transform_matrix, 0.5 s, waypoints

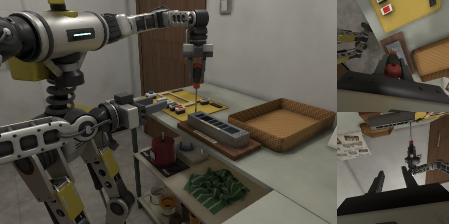R 359 -44 1028, 46 89 -1, -89 46 -5, 48. L 380 312 1025, 0 0 -100, 95 32 0, 33. Base. Camera 611 -598 1246, -34 86 -37, 93 36 -2
right matrix: 0.043 -0.889 0.456 0.359 -0.030 0.456 0.890 -0.044 -0.999 -0.052 -0.007 1.028; gripper: 0.048
left matrix: -0.322 0.947 -0.003 0.380 0.947 0.322 -0.002 0.312 -0.001 -0.004 -1.000 1.025; gripper: 0.033
base: 0.000 0.000 0.000

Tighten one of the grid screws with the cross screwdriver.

right matrix: 0.043 -0.888 0.457 0.359 -0.030 0.457 0.889 -0.044 -0.999 -0.052 -0.007 1.028
left matrix: -0.314 0.949 -0.002 0.382 0.949 0.314 -0.003 0.313 -0.002 -0.003 -1.000 1.019; gripper: 0.000
base: 0.001 0.000 -0.001
